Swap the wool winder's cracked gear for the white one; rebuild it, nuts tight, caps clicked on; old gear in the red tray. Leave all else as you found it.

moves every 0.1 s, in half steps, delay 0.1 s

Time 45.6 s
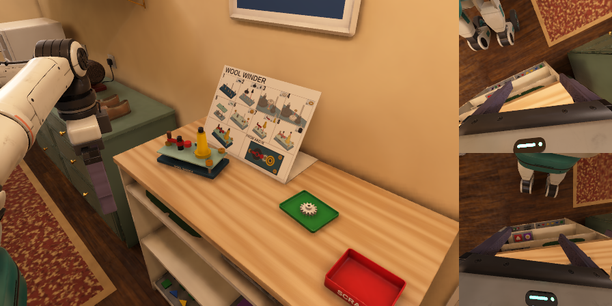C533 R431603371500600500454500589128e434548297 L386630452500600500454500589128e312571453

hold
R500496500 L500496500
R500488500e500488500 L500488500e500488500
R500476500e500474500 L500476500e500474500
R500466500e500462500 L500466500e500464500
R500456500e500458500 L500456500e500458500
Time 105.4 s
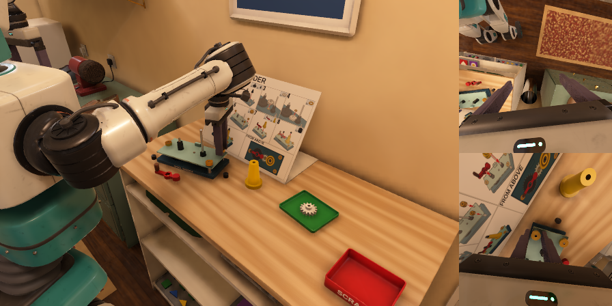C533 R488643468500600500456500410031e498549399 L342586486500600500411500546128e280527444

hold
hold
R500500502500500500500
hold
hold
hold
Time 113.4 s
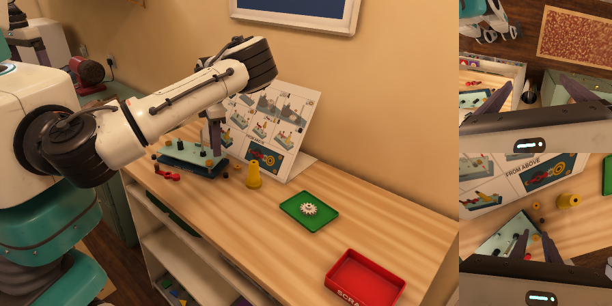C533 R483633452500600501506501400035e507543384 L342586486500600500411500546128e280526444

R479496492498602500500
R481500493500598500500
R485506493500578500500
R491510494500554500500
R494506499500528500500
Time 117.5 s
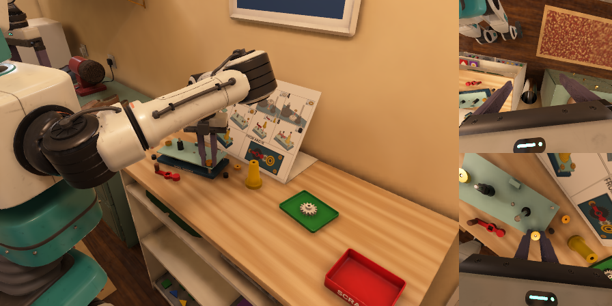C533 R478644450500600500600500499023e507551386 L342586486500600500411500546128e280527444

R500500500500384500500e500504502
R500500500500384500500
R500500500500384500500
R500500500500386500500
R500500500500386500500
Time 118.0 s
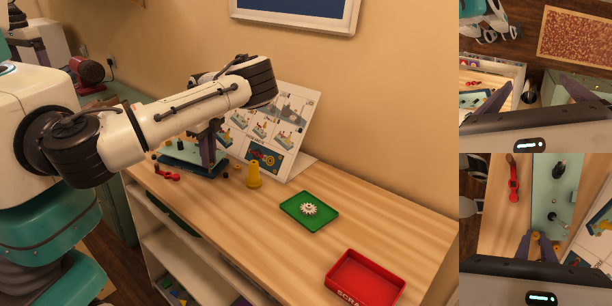C533 R478644450500600500547500588023e508553385 L342586486500600500411500546128e280527444

R500500500500384500500e500504502
R500500500500384500500
R500500500500384500500
R500500500500384500500e500502500
R500500500500384500500
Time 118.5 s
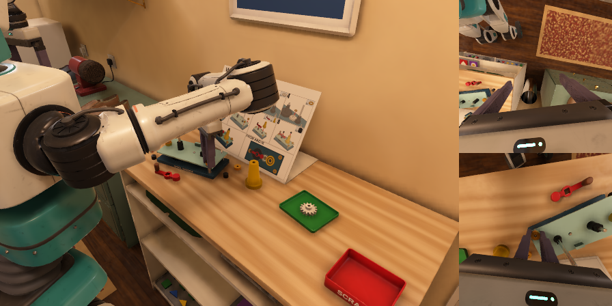C533 R478644450500600500435500576023e509555385 L342586486500600500411500546128e280527444

R500500500500392500510
R500500500500434500508
R500500500500476500500
hold
R500500500500508500500
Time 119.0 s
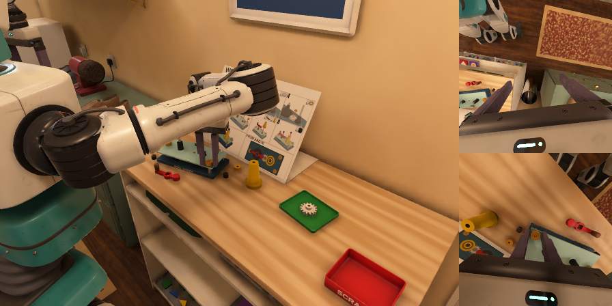C533 R478644450500600500403500523031e509556385 L342586486500600500411500546128e280527444

R500500500500550500500
R500500500500594500500e498490502
R500500500500612500500
R500498502500614500500
R500500500500616500500
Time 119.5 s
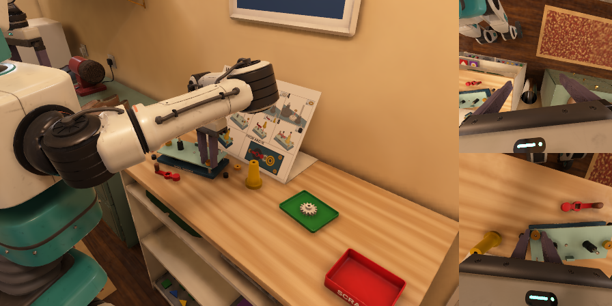C533 R478644450500600500431500572031e509554385 L342586486500600500411500546128e280526444

R500500500500616500500
R500500500500614500500e498490502
R500500500500614500500
R500500500500616500500
R500500500500616500500
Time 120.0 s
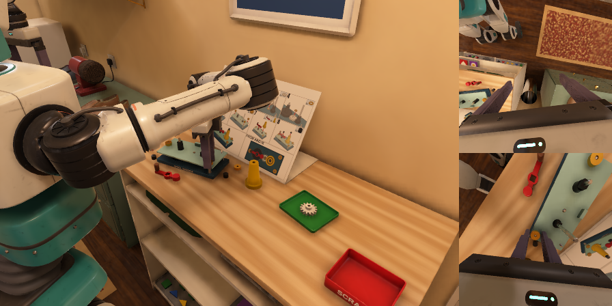C533 R478644450500600500542500591031e508553386 L342586486500600500411500546128e280526444

R500500500500616500500e495486503
R500500500500616500500
R500500500500614500500
R500500500500614500500
R500500500500616500500
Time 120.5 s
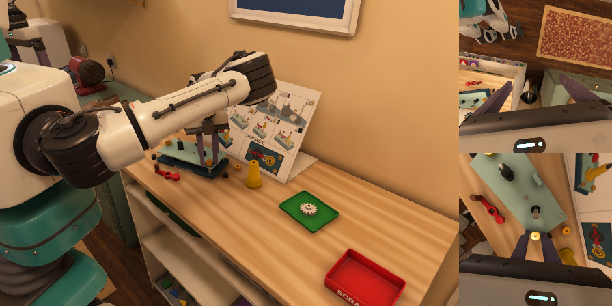C533 R478644450500600500599500515031e507551386 L342586486500600500411500546128e280527444

R500500500500616500500e495488503
R500500500500614500500
R500498500500614498500
R500500500500616500500
R500500500500616500500e495488503
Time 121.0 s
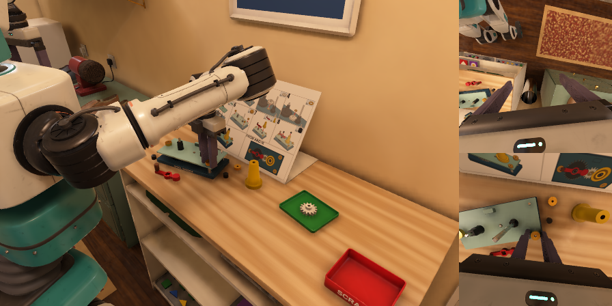C533 R478644450500600500559500420031e507548387 L342586486500600500411500546128e280527444

R502500500500616500500
R500500500500616500500
R500502498500616500500e493488505
R500500500500606500469
R500498500500566500500
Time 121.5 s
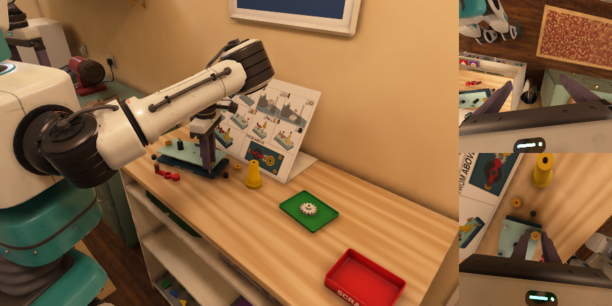C533 R478644450500600500455500411031e505545387 L342586486500600500411500546128e280527444

R498500500500524500500
R500500502
hold
hold
R500500500500450500500
R500500500500402500500
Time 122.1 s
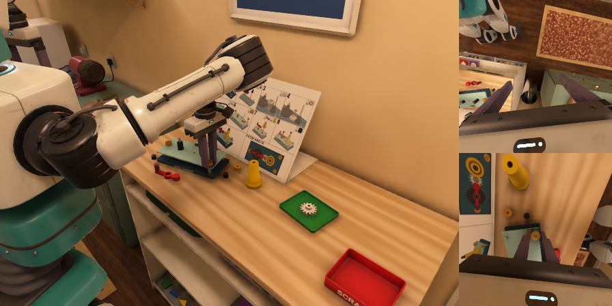C533 R478644450500600500431500428024e505544388 L342586486500600500411500546128e280527444

R500500500500386500500e504512499
R500500500500386500500
R500500500500386500500
R500500500500384500500
R500500500500384500500e502506498
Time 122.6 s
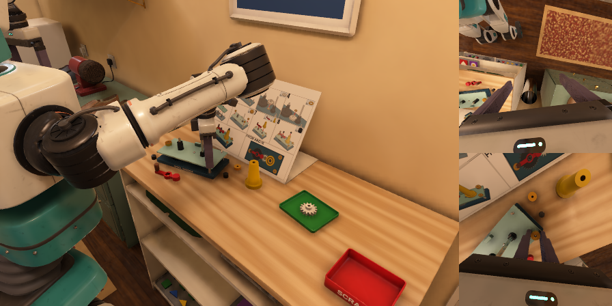C533 R478644450500600500535500406024e507549386 L342586486500600500411500546128e280527444

R500500500500384500500
R500500500500384500500
R500500500500386500500
R500500500500386500500e502506498
R500500500500384500500
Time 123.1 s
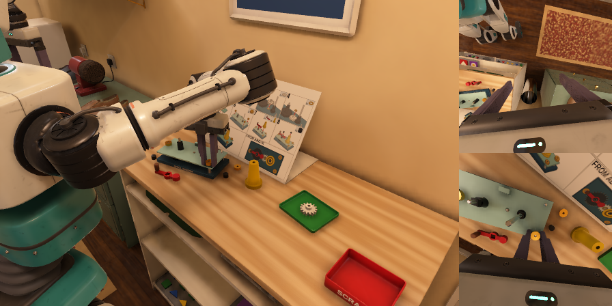C533 R478644450500600500599500488024e507551386 L342586486500600500411500546128e280527444

R500500500500384500500
R500500500500384500500
R500500500500384500500e503504496
R500500500500384500500
R502500500500386500500
